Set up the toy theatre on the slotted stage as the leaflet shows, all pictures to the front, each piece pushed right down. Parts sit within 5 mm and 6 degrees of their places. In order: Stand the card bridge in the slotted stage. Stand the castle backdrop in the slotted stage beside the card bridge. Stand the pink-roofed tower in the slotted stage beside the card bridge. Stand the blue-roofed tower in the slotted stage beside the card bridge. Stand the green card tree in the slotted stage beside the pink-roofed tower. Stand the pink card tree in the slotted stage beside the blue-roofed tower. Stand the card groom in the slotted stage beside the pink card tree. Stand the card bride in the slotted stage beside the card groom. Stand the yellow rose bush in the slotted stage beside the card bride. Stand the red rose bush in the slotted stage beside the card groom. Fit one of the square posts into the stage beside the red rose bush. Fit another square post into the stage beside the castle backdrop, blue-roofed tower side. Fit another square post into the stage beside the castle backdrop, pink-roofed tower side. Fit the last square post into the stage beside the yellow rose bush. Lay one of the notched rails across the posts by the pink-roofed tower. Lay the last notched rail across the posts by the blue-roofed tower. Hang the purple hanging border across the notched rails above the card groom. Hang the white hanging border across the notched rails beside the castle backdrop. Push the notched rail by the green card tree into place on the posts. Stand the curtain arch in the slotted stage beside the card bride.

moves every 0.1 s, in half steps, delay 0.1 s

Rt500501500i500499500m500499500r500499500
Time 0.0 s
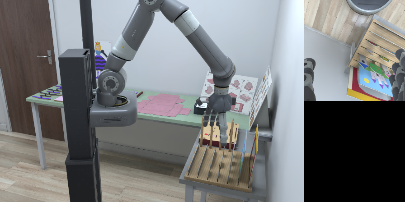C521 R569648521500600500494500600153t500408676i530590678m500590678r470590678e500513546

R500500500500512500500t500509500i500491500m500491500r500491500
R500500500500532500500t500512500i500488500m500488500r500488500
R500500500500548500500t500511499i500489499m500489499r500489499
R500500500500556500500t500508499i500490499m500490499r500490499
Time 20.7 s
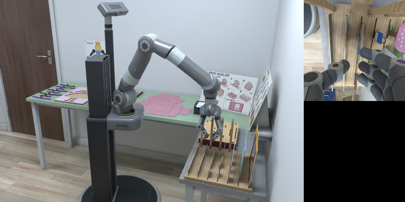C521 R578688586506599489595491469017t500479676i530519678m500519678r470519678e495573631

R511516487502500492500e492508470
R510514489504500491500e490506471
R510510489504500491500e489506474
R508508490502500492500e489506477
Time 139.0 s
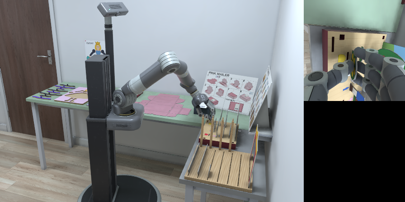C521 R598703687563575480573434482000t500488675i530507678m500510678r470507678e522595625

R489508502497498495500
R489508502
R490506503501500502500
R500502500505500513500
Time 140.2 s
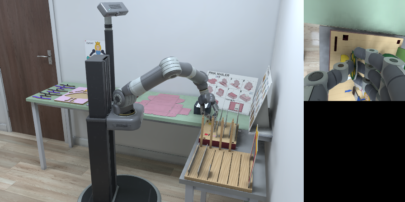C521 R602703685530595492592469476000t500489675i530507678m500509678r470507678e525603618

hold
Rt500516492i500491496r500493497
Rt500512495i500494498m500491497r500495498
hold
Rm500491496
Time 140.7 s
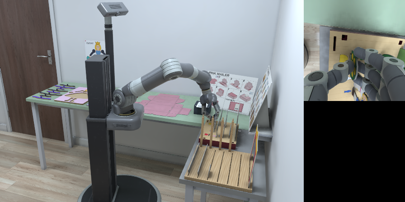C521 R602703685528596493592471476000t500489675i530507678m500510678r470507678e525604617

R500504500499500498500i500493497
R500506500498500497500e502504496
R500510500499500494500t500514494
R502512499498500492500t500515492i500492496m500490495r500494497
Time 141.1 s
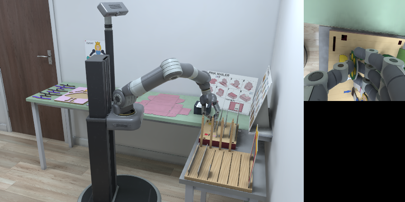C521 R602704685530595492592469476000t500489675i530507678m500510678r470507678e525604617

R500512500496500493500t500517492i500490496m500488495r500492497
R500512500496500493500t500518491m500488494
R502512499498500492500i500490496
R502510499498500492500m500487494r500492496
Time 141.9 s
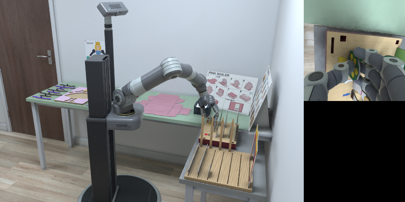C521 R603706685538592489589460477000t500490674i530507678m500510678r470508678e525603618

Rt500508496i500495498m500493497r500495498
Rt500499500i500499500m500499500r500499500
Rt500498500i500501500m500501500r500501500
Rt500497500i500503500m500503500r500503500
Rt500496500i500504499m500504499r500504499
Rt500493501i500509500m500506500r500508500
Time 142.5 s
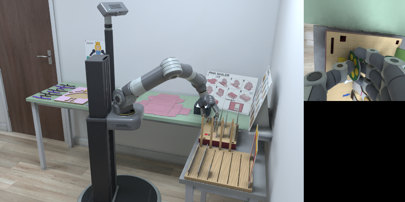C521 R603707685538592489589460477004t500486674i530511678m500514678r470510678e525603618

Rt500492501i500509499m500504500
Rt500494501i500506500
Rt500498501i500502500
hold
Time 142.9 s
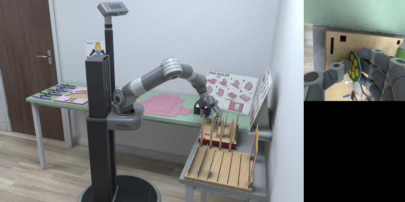C521 R603707685538592489589460477014t500480676i530518678m500517678r470517678e525603618

Ri500499500
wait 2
R500482500t500499500i500501500m500502500r500502500
R499460498
R498434492
R496416481t500499500e459464489
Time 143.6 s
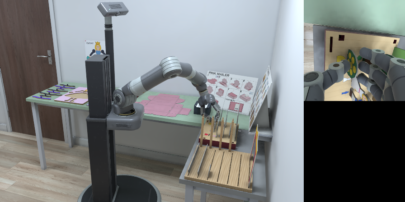C521 R603699684538592489589460477017t500479676i530519678m500519678r470519678e521599618

R492408467e448466479
R489412453e441466474
R484420437499502503500e436468470
R483428427500502504500
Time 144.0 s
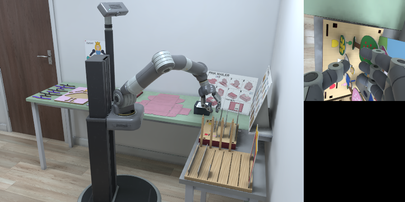C521 R600679674538592489589460477018t500479676i530519678m500519678r470519678e508591612

R482438418
R481446412502502503500e433488461
R480456407501502506500e439496459
R480464403501502506500e442500464
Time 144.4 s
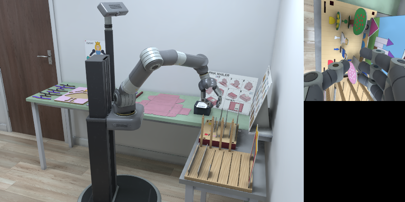C521 R596666655535593490590463476018t500479676i530519678m500519678r470519678e493588603

R479470401501502506500e443502466
R476476400502502508500e450504469
R478482399503504510500e455506475
R480486398501504509500e462508478
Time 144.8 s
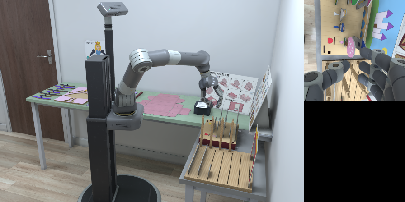C521 R591661632530595492591469473018t500479676i530519678m500519678r470519678e481589596

R478494399502504511500e466510478
R477500398502504511500e470510480
R479510397502504511500e474512480
R478518399503504510500e480516482
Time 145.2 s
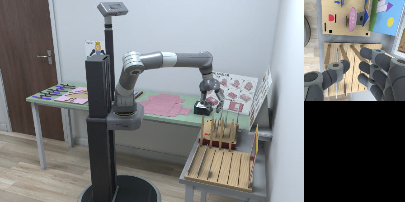C521 R586660612524597493592475471018t500479676i530519678m500519678r470519678e474592591

R477528402502504508500e483518480
R478534404502502508500e487522478
R480540407501502506500e491524477
R480548410500502507500e493526476
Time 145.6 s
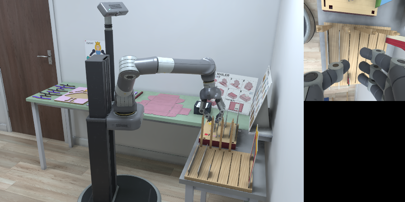C521 R581667590517598495593482468018t500479676i530519678m500519678r470519678e470597586

R481552412499502505500e493528476
R482558413500502504500e495532475
R481562416500502504500e495536475
R482562418e495536475
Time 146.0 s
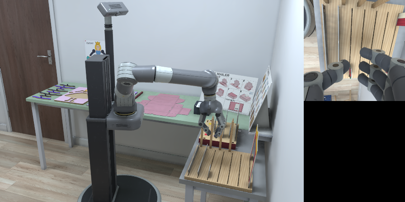C521 R576679571513599496593486467018t500479676i530519678m500519678r470519678e469604580

R481562421501502502500e495538475
R482560422e499538478
R486552432498500501500e501534481
R489542449498500501500e501528486
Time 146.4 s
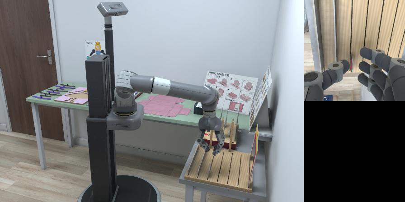C521 R572693553511599497593488466018t500479676i530519678m500519678r470519678e469613575

R492534470e501520490
R497528488e500514493
R499516498e501508495
hold
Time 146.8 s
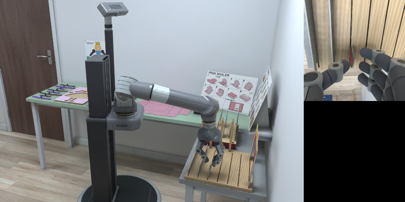C521 R571701547511599497593488466018t500479676i530519678m500519678r470519678e469617573

hold
hold
hold
R500510500t500504500i500496500m500496500r500496500
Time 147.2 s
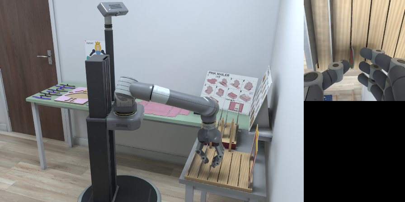C521 R571700547511599496593488466018t500479676i530519678m500519678r470519678e469616573

R500522500t500505500m500495500r500495500
R500532500t500505500i500495500r500495500
R500538500t500505500i500495500m500495500r500495500
R500534500t500505500i500495500m500495500r500495500
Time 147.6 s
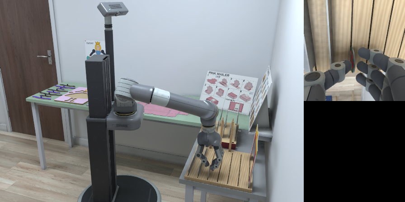C521 R571708547511599496593488466006t500484676i530513678m500513678r470513678e469619572

R500524500t500505500i500495500m500495500r500495500
Rt500505500i500495500m500495500r500495500
Rt500503498i500499499m500499499r500498499
R500502500t500510495i500497498m500495497r500495497
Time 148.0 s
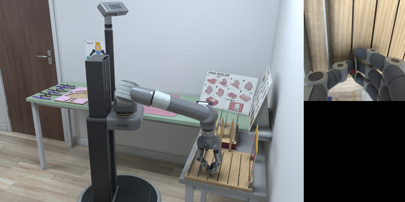C521 R571710547511599496593488466000t500487676i530509678m500510678r470510679e469620571

Rt500517492i500494497m500492496r500491496
Rt500518491i500492497m500490496r500490496
Rt500518491r500490496
R500496500
R501480502e496498500
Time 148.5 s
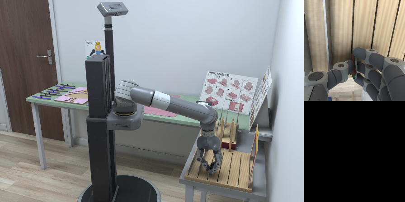C521 R571710547511599496593488466000t500489675i530507677m500510677r470510678e469620571

R502458503m500490496
R502432511
R503412521499500498500t500515493i500494498m500491497r500493497
R505404536t500512495i500496498m500493497r500495498e494450525
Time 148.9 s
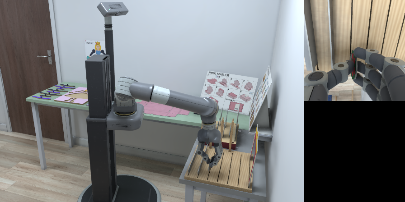C521 R572696550512599496593487466000t500489675i530508677m500510678r470508677e468613575

R507404547e496454525
R508408553500500500500t500514494i500494497m500492497r500494498e498454529
R509412559499500498500t500516492i500492496m500491496r500493497
R511414566499500498500t500517491i500491496m500489496r500492497
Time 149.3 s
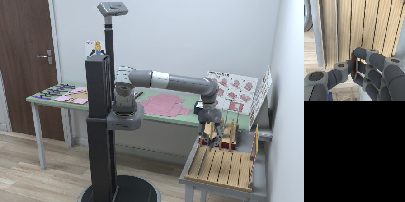C521 R574673563514599495593485467000t500489675i530508677m500510678r470508677e467603581

R513418569500500496500
R512424576500500496500e494464529
R513430581499500494500e495468526
R515440589498500492500t500515493i500493497m500491496r500494497e493470527
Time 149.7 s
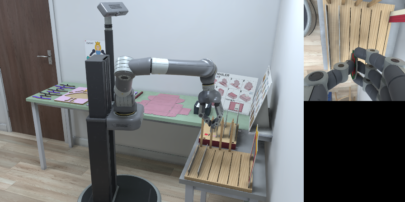C521 R576658578517598493592481467000t500489675i530508677m500510678r470508677e466593588

R515452593497500490500t500514493e493472527
R514464599497500490500t500511495i500495498m500493497r500496498e494476522
R516476602497498488500t500512495i500494498m500492497r500495498
R518492605497498488500
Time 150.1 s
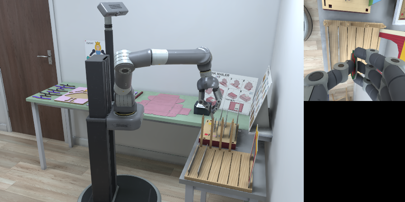C521 R580649600525596490591473468000t500489675i530508677m500510678r470508677e464587594

R516506606497500488500t500514493i500493497m500491496r500494498e511488515
R517522604497500490500t500513494e518494510
R515536598498500492500t500512494i500494497m500492497r500495498
R515552593500500493500t500514493i500493496m500491496r500494497
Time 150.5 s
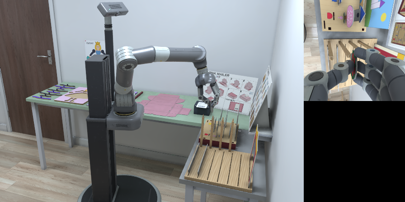C521 R584655626533593487588465468000t500489675i530508677m500510678r470508677e469585598

R514566582501498495500t500516492i500492496m500490496r500493497
R511578570500498496500t500517492m500489496e548508502
R510586561e551512500
R508596549e553518499
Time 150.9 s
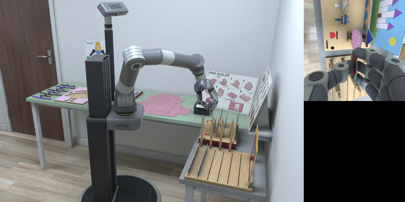C521 R587673641535593487587462469000t500489675i530508676m500510678r470508677e479586599

R505600536501500497500e552522497
R503600521e549526492
R502594511e543528491
R500572504e532526491
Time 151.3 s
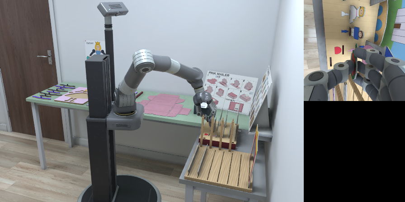C521 R588695646536592487587462469000t500489675i530508676m500510678r470508677e491591599

R500546500
R499522498
R499508498t500512495i500494498m500492497r500495499
Rt500511495i500495498r500496499
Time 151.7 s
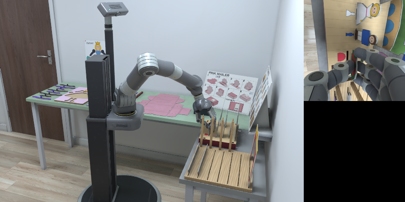C521 R588699646536592487587461469000t500489675i530508677m500510678r470508677e493593598

hold
R499500498499500498500
R496504500494498490500
R489510502491496480500
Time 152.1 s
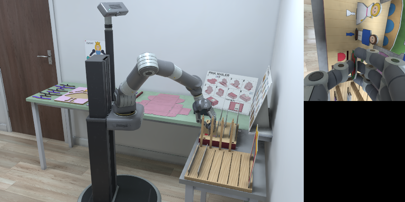C521 R587699646540591485586458470000t500489675i530508677m500510678r470508678e493592598

R484514505490494476500
R484514505489494474500t500513494i500493497m500491496r500494497
R485514506488494475500t500511495i500494498m500492497r500495498
R486512508489494477500t500512494m500491496
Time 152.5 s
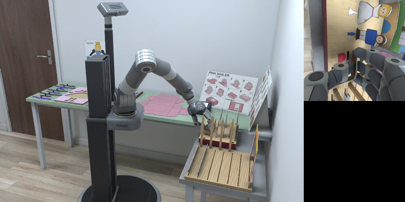C521 R584703647559578480576438479000t500489675i530508677m500510678r470508678e491589601

R489510504494498485500t500511495m500492497
R490508503r500496498
R490508503
R489506502501500502500
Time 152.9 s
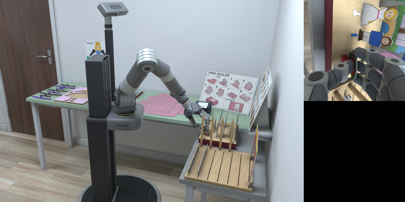C521 R582704648562575479573434481000t500489675i530508677m500510678r470508677e492589602

R499502498504500514500
R511496496509500527500
R519492493511500531500t500512494i500494497m500491496r500495498
R521494492511500531500t500514494i500493497m500490496r500494498
